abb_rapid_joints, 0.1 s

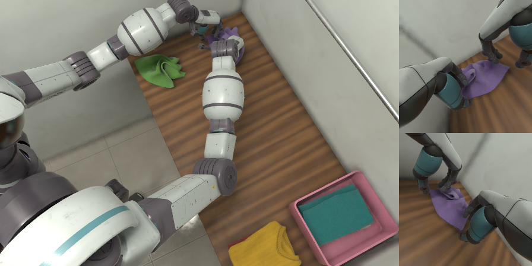R joints 55 8 -46 73 13 -65 30, 831 57 74, 4 -1 -100, 98 21 4, 40, tips 22 28 153, 30 88 155, 6 88 155. L joints 49 21 -24 74 31 -61 -1, 858 207 75, 4 -1 -100, -96 29 -4, 36, tips 21 -30 153, 30 -86 155, 6 -87 154. Torso joints 536. Base. Camera 210 -332 1148, 24 22 -94, 68 -73 0
T_ROB_R: MoveAbsJ [55.2,8.2,-45.5,73.3,13.3,-64.7,30.4], vmax, fine, tool0;
T_ROB_R: g_MoveTo 40.2;
T_ROB_R: Set_thumb [21.7,27.6,153.3];
T_ROB_R: Set_index [29.7,88.3,154.8];
T_ROB_R: Set_middle [5.9,88.2,154.6];
T_ROB_L: MoveAbsJ [49.1,20.7,-24.3,74.0,31.0,-60.8,-1.1], vmax, fine, tool0;
T_ROB_L: g_MoveTo 36.5;
T_ROB_L: Set_thumb [21.1,-29.6,153.1];
T_ROB_L: Set_index [29.8,-86.2,154.6];
T_ROB_L: Set_middle [5.7,-86.7,154.1];
Set_torso [535.6];
Set_base [0.0,0.0,0.0];

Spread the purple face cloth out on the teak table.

T_ROB_R: MoveAbsJ [57.2,6.9,-45.9,68.3,18.6,-61.4,24.5], vmax, fine, tool0;
T_ROB_R: g_MoveTo 40.4;
T_ROB_R: Set_thumb [21.8,27.5,153.3];
T_ROB_R: Set_index [29.7,88.4,154.7];
T_ROB_L: MoveAbsJ [50.8,20.0,-24.8,70.5,31.8,-60.7,-2.6], vmax, fine, tool0;
T_ROB_L: g_MoveTo 36.3;
T_ROB_L: Set_thumb [21.2,-29.5,153.1];
T_ROB_L: Set_middle [5.8,-86.3,154.0];
Set_base [0.0,-0.2,0.0];
